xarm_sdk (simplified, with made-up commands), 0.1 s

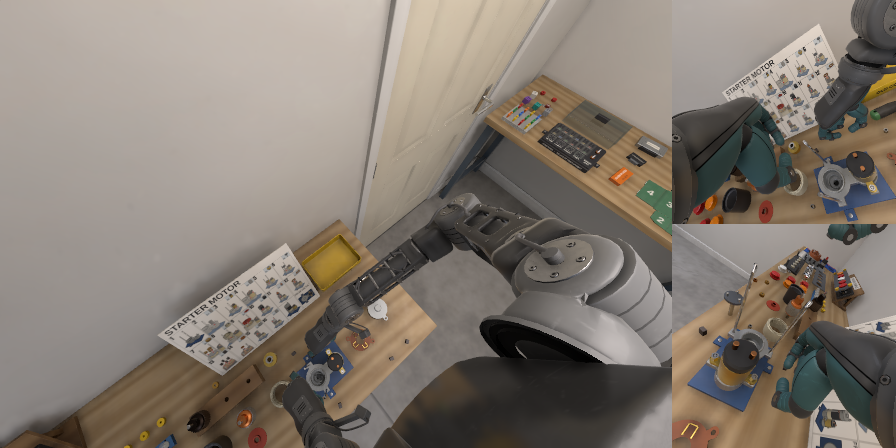R 239 -30 131, -5 0 -100, 18 98 -1, 7, tips 18 31 106, 18 63 108, 6 43 74, -10 40 66. L 191 70 273, 0 0 -100, -100 0 0, 6, tips 18 -32 107, 18 -62 108, 7 -44 74, -10 -40 66. Base. Camera 200 -46 1027, 28 -32 -90, -75 -66 0
right.set_servo_cartesian([239.0, -29.9, 131.0, -179.6, -3.1, 169.6])
right.set_gripper_position(61)
right.move_thumb(17.6, 31.1, 106.5)
right.move_index(18.2, 62.7, 108.1)
right.move_middle(6.2, 43.2, 74.0)
right.move_ring(-10.0, 40.1, 65.7)
left.set_servo_cartesian([190.8, 69.7, 272.7, -179.9, 0.0, -90.1])
left.set_gripper_position(52)
left.move_thumb(17.9, -32.1, 106.6)
left.move_index(18.0, -62.2, 108.2)
left.move_middle(6.5, -43.7, 73.8)
left.move_ring(-10.0, -40.3, 65.9)
base.move(0.0, 0.0, 0.0)

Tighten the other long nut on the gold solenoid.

right.set_servo_cartesian([223.7, -23.4, 106.0, -179.6, -3.8, 179.6])
right.set_gripper_position(66)
right.move_thumb(17.6, 30.4, 106.5)
right.move_index(18.1, 61.8, 108.1)
right.move_middle(6.1, 43.3, 73.6)
right.move_ring(-9.9, 40.1, 65.8)
left.set_servo_cartesian([190.7, 69.7, 272.7, -180.0, 0.0, -90.1])
left.set_gripper_position(51)
left.move_thumb(18.2, -32.3, 106.6)
left.move_index(17.4, -62.2, 108.2)
left.move_middle(6.5, -43.8, 74.0)
left.move_ring(-10.0, -40.0, 65.7)
base.move(0.0, -0.2, 0.0)
